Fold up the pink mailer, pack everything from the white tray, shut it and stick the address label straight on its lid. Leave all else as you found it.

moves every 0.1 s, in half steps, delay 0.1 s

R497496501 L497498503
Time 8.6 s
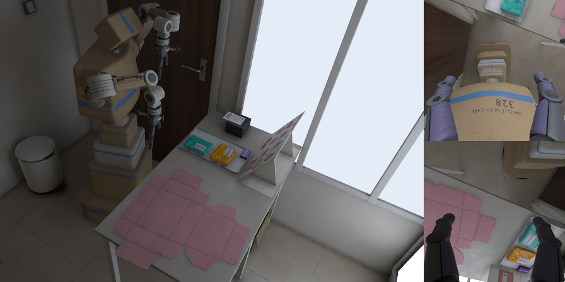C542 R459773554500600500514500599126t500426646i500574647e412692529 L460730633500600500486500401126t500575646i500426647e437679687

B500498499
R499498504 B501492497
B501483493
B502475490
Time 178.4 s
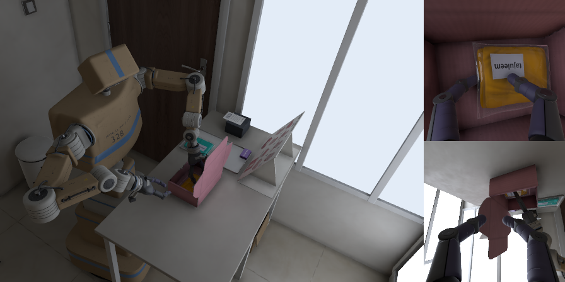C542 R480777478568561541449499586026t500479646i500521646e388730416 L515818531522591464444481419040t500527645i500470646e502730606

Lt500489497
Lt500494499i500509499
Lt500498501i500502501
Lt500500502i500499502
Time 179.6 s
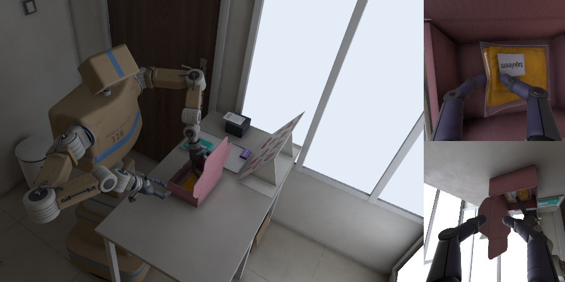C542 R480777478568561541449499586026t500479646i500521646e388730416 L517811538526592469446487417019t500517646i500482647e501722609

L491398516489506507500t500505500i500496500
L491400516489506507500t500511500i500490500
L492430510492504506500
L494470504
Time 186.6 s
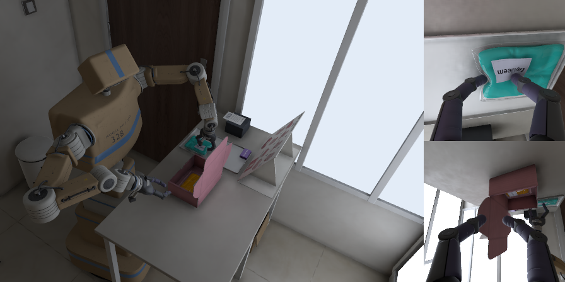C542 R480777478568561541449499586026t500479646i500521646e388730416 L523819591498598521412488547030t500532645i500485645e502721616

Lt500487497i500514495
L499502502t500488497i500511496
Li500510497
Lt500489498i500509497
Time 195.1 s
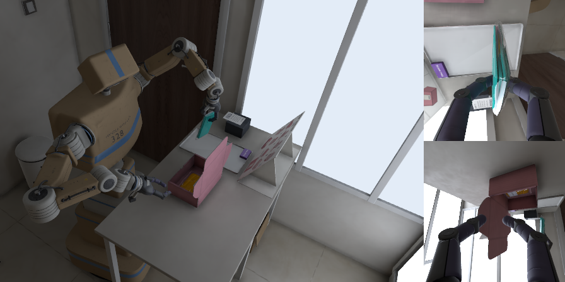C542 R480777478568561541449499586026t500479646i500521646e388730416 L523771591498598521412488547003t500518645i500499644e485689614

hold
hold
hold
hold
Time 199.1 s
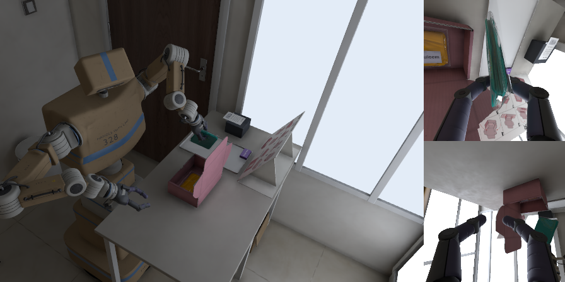C542 R456777458575561523471499596026t500479646i500521646e350730421 L518771552539587531525458587002t500517645i500498645e479682575

B500495452
L501498504498502499500 B500496465
B500498482
hold
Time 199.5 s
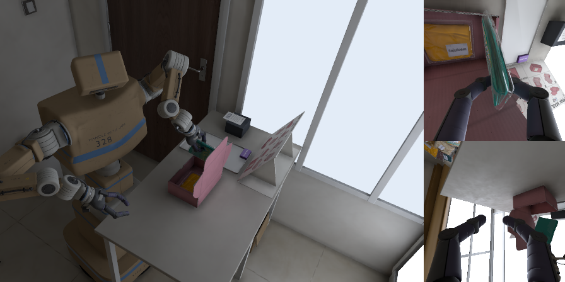C542 R443777450578561513484499599026t500479646i500521646e335730426 L516771536543587525536458583002t500517645i500498645e480681566

hold
hold
hold
hold
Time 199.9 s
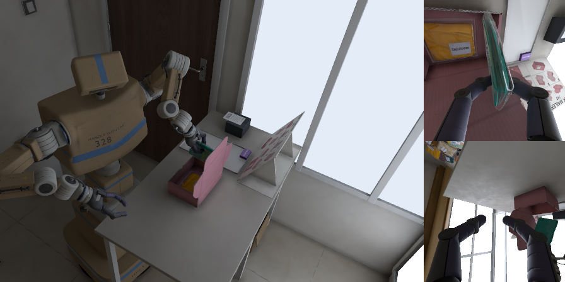C542 R442777450578561513484499599026t500479646i500521646e335730426 L516771535543587525536458583002t500517645i500498645e480681566

hold
hold
hold
hold
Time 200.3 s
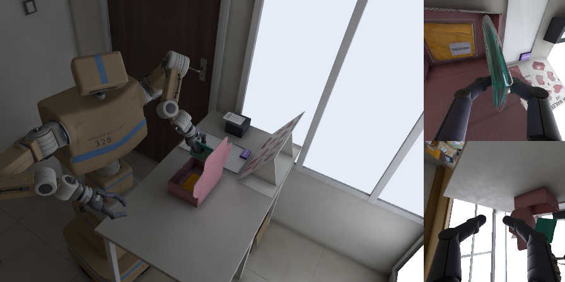C542 R442777450578561513484499599026t500479646i500521646e335730426 L516771535543587525536458583002t500517645i500498645e480681566

hold
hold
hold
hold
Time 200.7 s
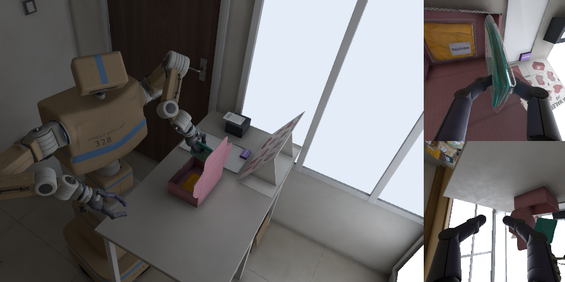C542 R442777450578561513484499599026t500479646i500521646e335730426 L516771535543587525536458583002t500517645i500498645e480681566

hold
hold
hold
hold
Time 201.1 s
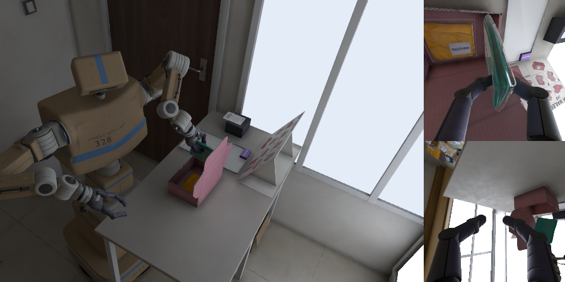C542 R442777450578561513484499599026t500479646i500521646e335730426 L516771535543587525536458583002t500517645i500498645e480681566

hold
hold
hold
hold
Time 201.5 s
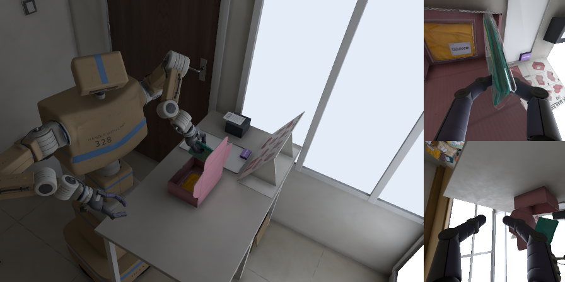C542 R442777450578561513484499599026t500479646i500521646e335730426 L516771535543587525536458583002t500517645i500498645e480681566

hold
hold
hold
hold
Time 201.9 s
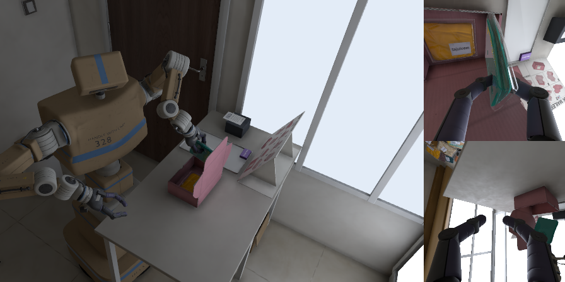C542 R442777450578561513484499599026t500479646i500521646e335730426 L516771535543587525536458583002t500517645i500498645e480681566

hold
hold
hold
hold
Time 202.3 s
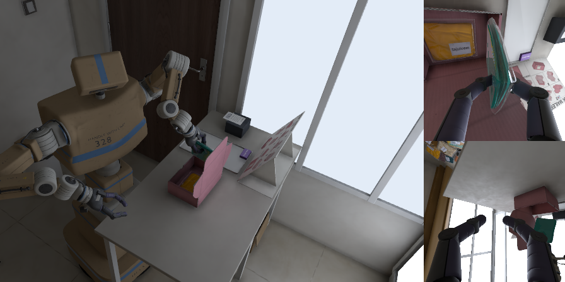C542 R442777450578561513484499599026t500479646i500521646e335730426 L516771535543587525536458583002t500517645i500498645e480681566

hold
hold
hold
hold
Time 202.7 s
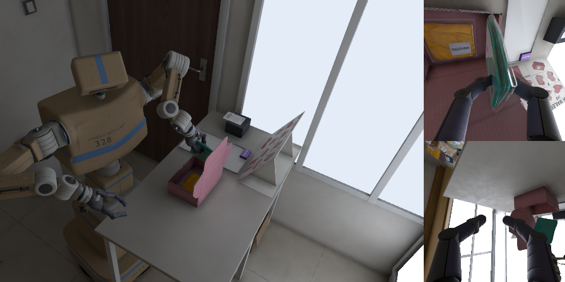C542 R442777450578561513484499599026t500479646i500521646e335730426 L516771535543587525536458583002t500517645i500498645e480681566

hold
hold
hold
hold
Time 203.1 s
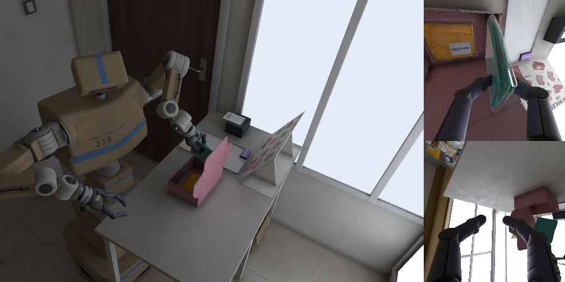C542 R442777450578561513484499599026t500479646i500521646e335730426 L516771535543587525536458583002t500517645i500498645e480681566

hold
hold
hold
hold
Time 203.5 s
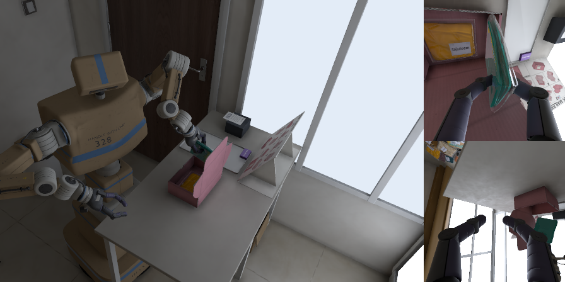C542 R442777450578561513484499599026t500479646i500521646e335730426 L516771535543587525536458583002t500517645i500498645e480681566

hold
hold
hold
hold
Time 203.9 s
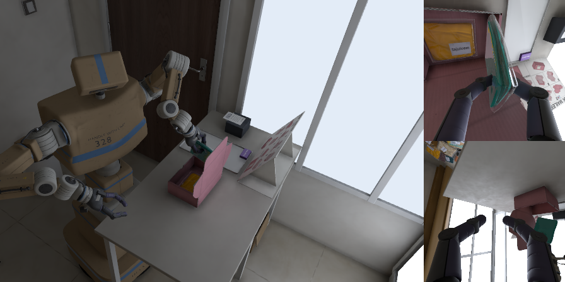C542 R442777450578561513484499599026t500479646i500521646e335730426 L516771535543587525536458583002t500517645i500498645e480681566

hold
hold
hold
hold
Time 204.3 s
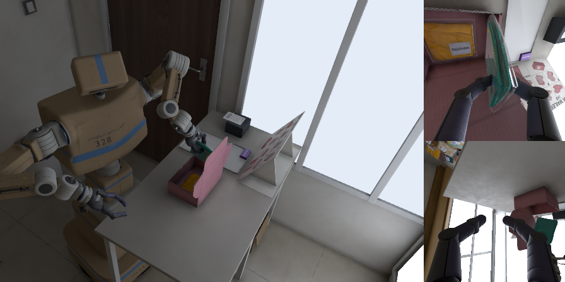C542 R442777450578561513484499599026t500479646i500521646e335730426 L516771535543587525536458583002t500517645i500498645e480681566

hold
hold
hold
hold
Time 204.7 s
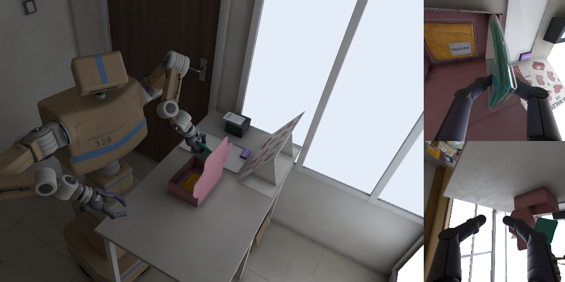C542 R442777450578561513484499599026t500479646i500521646e335730426 L516771535543587525536458583002t500517645i500498645e480681566

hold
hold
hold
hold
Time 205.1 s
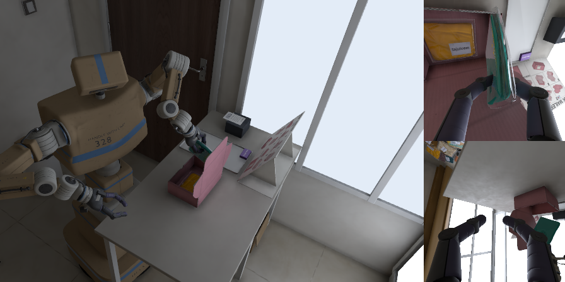C542 R442777450578561513484499599026t500479646i500521646e335730426 L516771535543587525536458583002t500517645i500498645e480681566

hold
Li500515492
L499498504499500497500
L499502502496500492500
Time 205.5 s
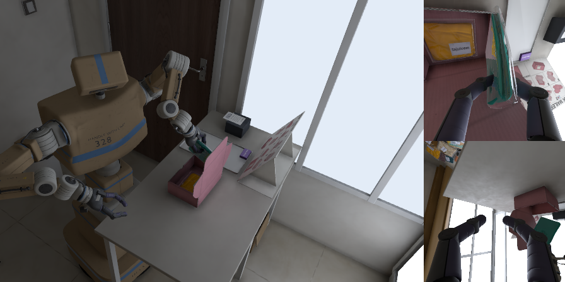C542 R442777450578561513484499599026t500479646i500521646e335730426 L516771535544587525536458583001t500517645i500499645e480681566

L499504502490500486500
L499506502488500479500t500489496
L500510500485500476500
L498518499485500476500
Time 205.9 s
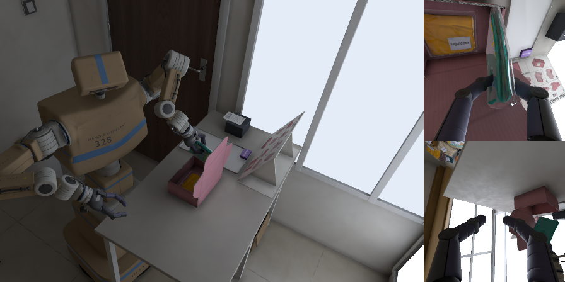C542 R442777450578561513484499599026t500479646i500521646e335730426 L516772535554582519531460586001t500517645i500499645e479681565

L499530502487500481500
L501546504489500488500
L503560505489502494500t500490496
L501572504491506501500i500514492e523540470
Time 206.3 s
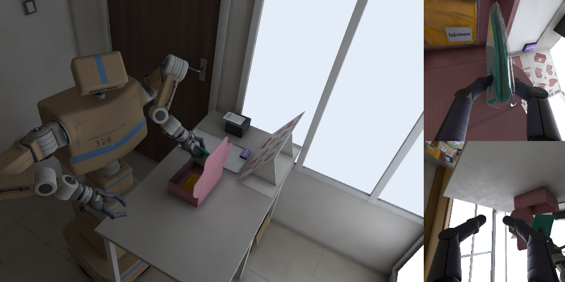C542 R442777450578561513484499599026t500479646i500521646e335730426 L516780534563577512526465590001t500516645i500498645e481686560

L496576501492506504500t500491497i500514493e531548470
L491566491490506505500e539554477
L486556485490508505500e534548482
L487548483490508505500i500513493e521540482
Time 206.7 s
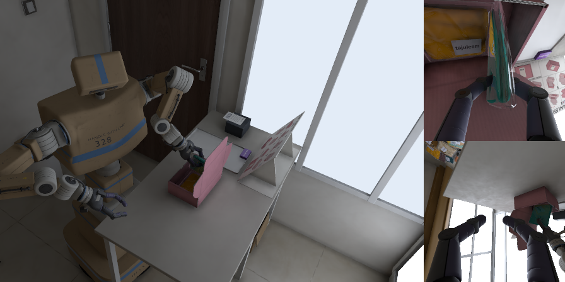C542 R442777450578562513484499599026t500479646i500521646e335730426 L515796533562579504531471591002t500517645i500498645e487697554

L487542483492506506500t500491497i500513494e512532483
L489540484492506506500t500492497i500511494e511536485
L490536486492506504500t500493498i500511495e523538493
L489536488492506504500i500510495e527544494
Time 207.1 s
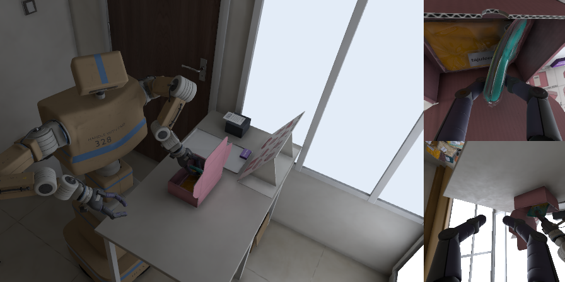C542 R442777450578561513484499599026t500479646i500521646e335730426 L513806528559581497536477590002t500517645i500498646e490704551

L491534489492504504500t500494498i500509496
L492526491495504503500i500508496
L495516496496504501500t500495498
L497506501497502501500i500507497
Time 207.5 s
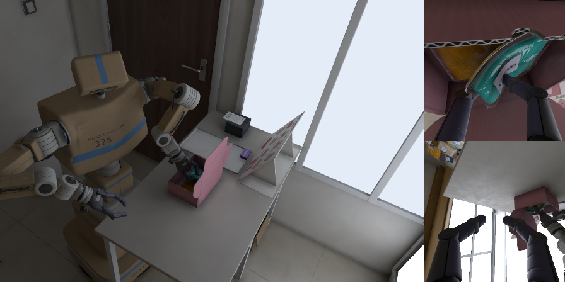C542 R442777450578561513484499599026t500479646i500521646e335730426 L511812526557582492539482590003t500517645i500497646e493710549

L499500502t500496499
hold
hold
hold
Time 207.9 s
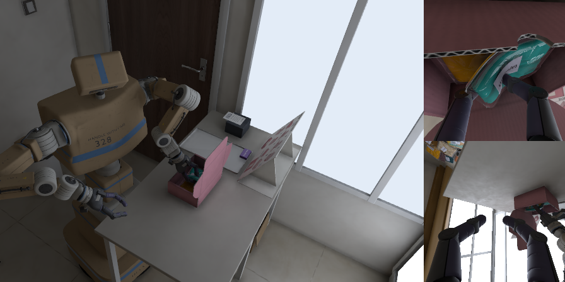C542 R442777450578561513484499599026t500479646i500521646e335730426 L511813525556582491540482590005t500518646i500496647e493711549

Lt500496499i500507497
L498498499i500506497
Lt500497499
Li500505497
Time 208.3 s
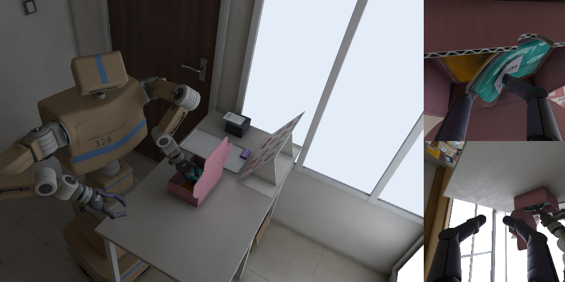C542 R442777450578561513484499599026t500479646i500521646e335730426 L511813525556582491540482590005t500518646i500496647e493711549

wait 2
Lt500495499i500509496
Lt500494498i500511495
Lt500496498i500507496
Lt500502500i500494499
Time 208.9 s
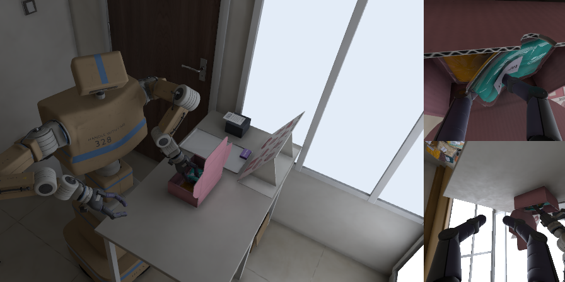C542 R442777450578561513484499599026t500479646i500521646e335730426 L511813525556582491540482590004t500517645i500496647e493711549

Lt500509500i500480500
Lt500510501i500478500
Lt500509500i500480499
Lt500507501i500486499
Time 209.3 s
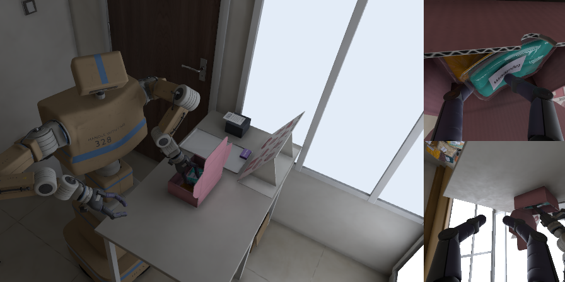C542 R442777450578561513484499599026t500479646i500521646e335730426 L511813525556582491540482590035t500527646i500475647e493711549

Li500490499
hold
Lt500495499i500507499
Lt500489497i500518497
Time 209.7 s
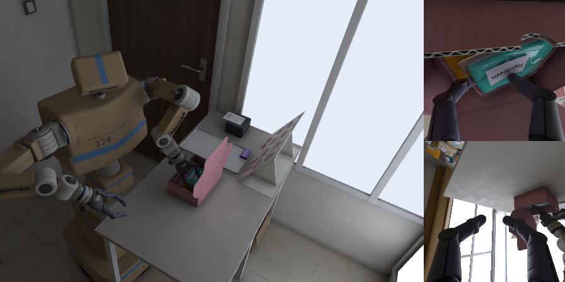C542 R442777450578561513484499599026t500479646i500521646e335730426 L511813525556582491540482590047t500530646i500466646e493711549

Lt500485496i500524495
Li500520495
Lt500493499i500510498
Li500503501
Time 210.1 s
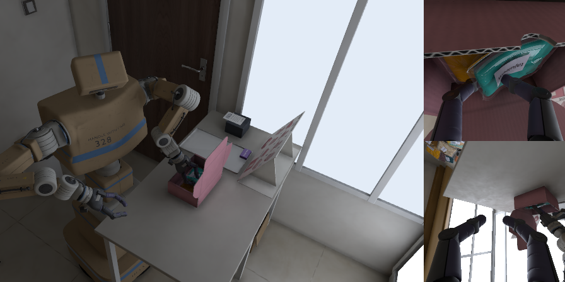C542 R442777450578561513484499599026t500479646i500521646e335730426 L511813525556582491540482590014t500518643i500487642e493711549

L499496502t500499501i500499502
L496496494495502503500i500499502
L490496486492506504500t500500501i500499501
L487492483490506505500t500500501i500499501
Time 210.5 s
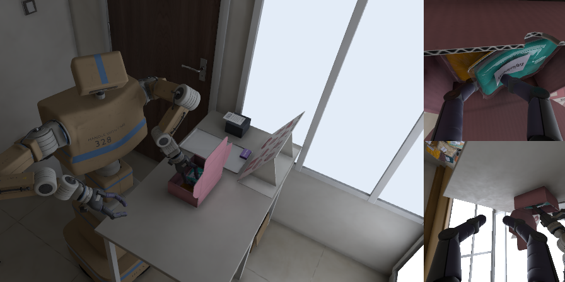C542 R442777450578561513484499599026t500479646i500521646e335730426 L510813523555583488542485590018t500518645i500483645e493710550

L486488485492506504500
L487474489
L487456494500500500500
L487432500503496497500i500499500
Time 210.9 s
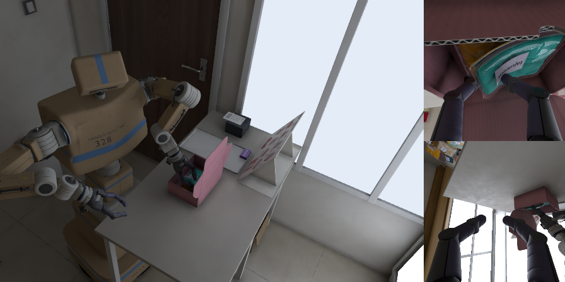C542 R442777450578561513484499599026t500479646i500521646e335730426 L507807520554583484544489589020t500519646i500482646e493706552

L484412503508492496500e463438515
L484400505510492495500e455430521
L484396505510492495500e449430525
L488426504508494496500t500510501i500491501e460452518
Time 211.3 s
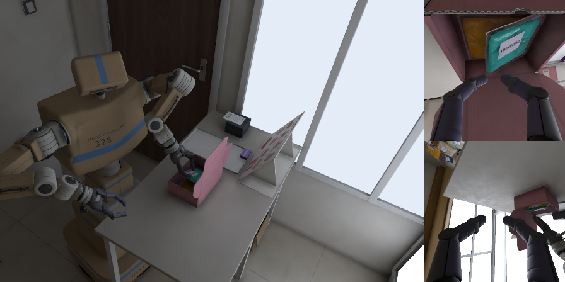C542 R442777450578561513484499599026t500479646i500521646e335730426 L504788521557582492539482590020t500518645i500481646e484691556

Le480482504
Li500492500
L501498503t500503500
hold
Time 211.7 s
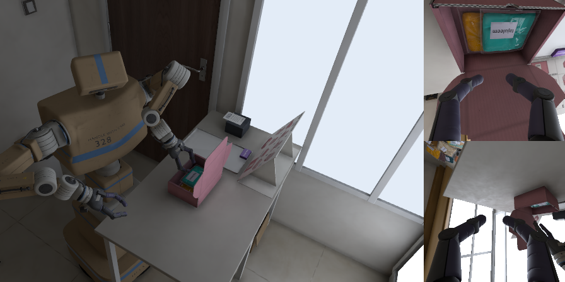C542 R443777450578562513484499599026t500479646i500521646e335730426 L503784521558581494538480590038t500528646i500473647e481689557

hold
hold
B498501509
B495502525
B492502541
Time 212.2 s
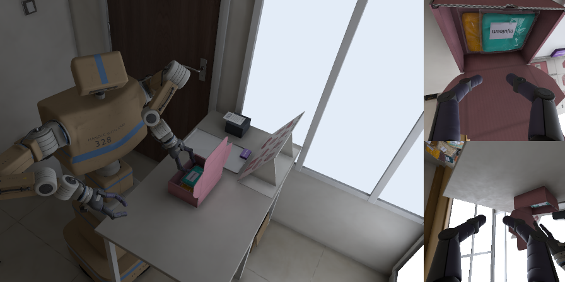C542 R444777451578561515482499598026t500479646i500521646e339730425 L503784523558581495536480591039t500528646i500472646e481689561

B490503555
B488504564
B488505566
B488504564
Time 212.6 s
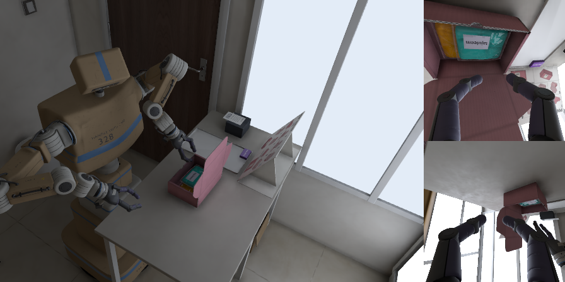C542 R458777464574562527466499594026t500479646i500521646e360730421 L504784545558581504521480596039t500528646i500472646e475689579

B490503556
B492503542
B495502525
hold
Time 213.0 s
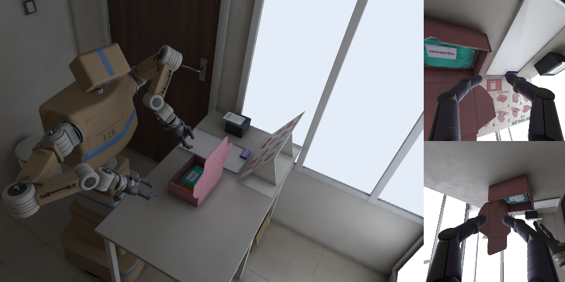C542 R468777478569562538452499588026t500479646i500521646e375730420 L502784564557581513506480598039t500528646i500472646e469689592

hold
hold
hold
hold
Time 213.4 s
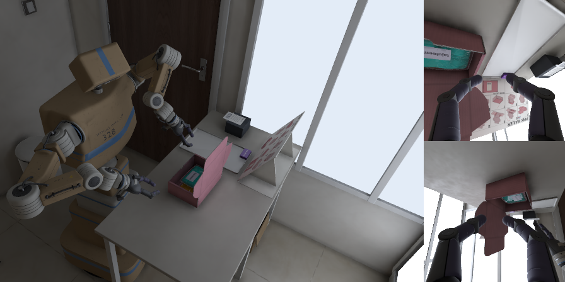C542 R468777478569561538452499588026t500479646i500521646e375730420 L502784565556581514506480598039t500528646i500472646e469689592

L523498514497504501500t500511500i500489500
L551498525497508503500t500522500i500478500
L582500540494514504500
L606500548492518506500e566528613
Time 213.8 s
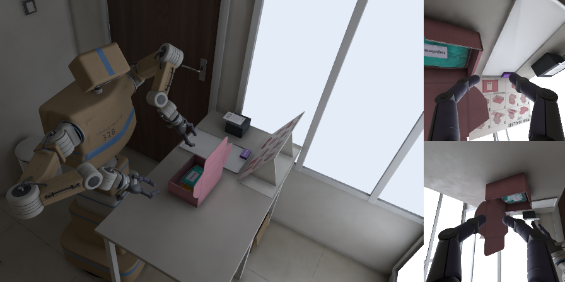C542 R468777478569561538452499588026t500479646i500521646e375730420 L509784568556583510510481598065t500542647i500460647e475689602

L616506549492518506500e574554626
L618514546492518506500e564572616
L617524541492520504500e556588605
L617532535491520503500e541584579
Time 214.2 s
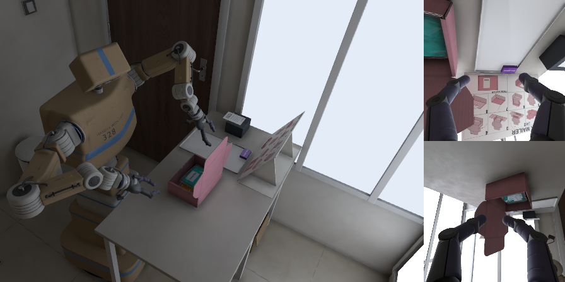C542 R468777478569562538452499588026t500479646i500521646e375730420 L534787577551586498524488596082t500549646i500451646e489703626

L620538534491520503500e530580556
L618540531491520501500e522570528
L618540531491518501500e520566503
L611536529489518501500e520560477
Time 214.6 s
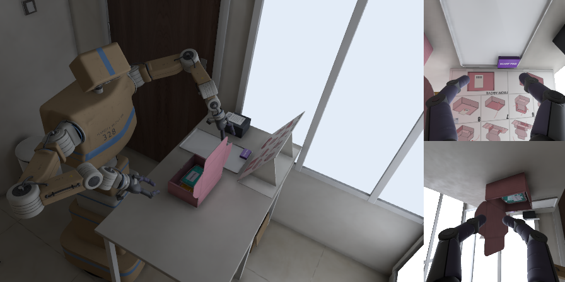C542 R468777478569562538452499588026t500479646i500521646e375730420 L559796583547587486537495593082t500549646i500451646e494718633

L594530523491516501500e516558463
L567520514494512500500e513552454
L534510505e509534467
Le504516487
